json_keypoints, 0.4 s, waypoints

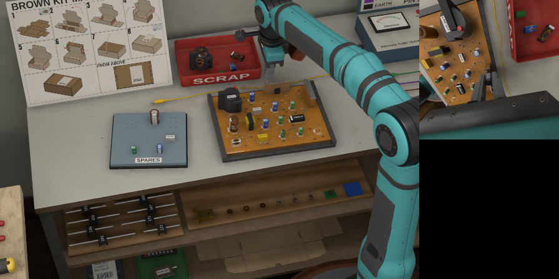R 643 172 904, 0 0 -100, 100 1 0, 14. Camera -687 559 2287, 62 -10 -77, -16 -99 1
{"arm": {"points": [643.5, 172.1, 1023.5, 625.9, 171.7, 903.6, 660.2, 172.1, 903.5]}}

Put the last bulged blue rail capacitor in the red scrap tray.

{"arm": {"points": [790.3, 271.5, 1029.9, 779.7, 271.1, 909.9, 799.7, 271.2, 909.8]}}
